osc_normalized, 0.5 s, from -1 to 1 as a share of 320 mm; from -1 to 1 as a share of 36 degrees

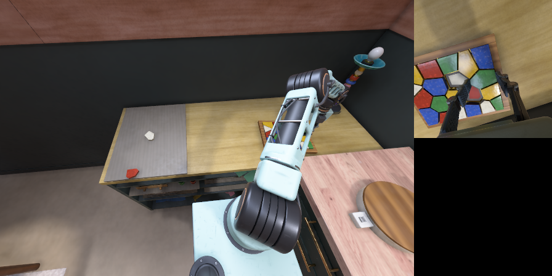R 467 -481 864, -1 0 -100, -13 -99 0, 69. Base. Head -6 54. Camera -8 128 1540, 58 -6 -81, -10 -100 0

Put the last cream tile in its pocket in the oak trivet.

[0.000, 0.000, 0.018, 0.000, 0.000, 0.000, -0.22, 0.000, 0.000, 0.000, 0.000, 0.000]
